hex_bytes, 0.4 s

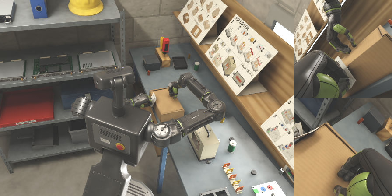R 222 1182 1334, 4 100 -7, -45 8 89, 16, tips 15 31 124, 21 63 125, 4 62 125, -13 63 122, -27 65 109. L 67 1214 1280, 50 75 43, -69 64 -33, 0, tips 17 -44 121, 20 -55 124, 4 -48 123, -12 -50 120, -27 -50 110. Base. Camera 2121, 3 67 74, 100 -4 0

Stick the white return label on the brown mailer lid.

7FD803802800800800CE88008008007FE7F28058008008008008008008008008007E382D79F800800800FFF8008008007F480D8008058107FF80080080080180C800800800800
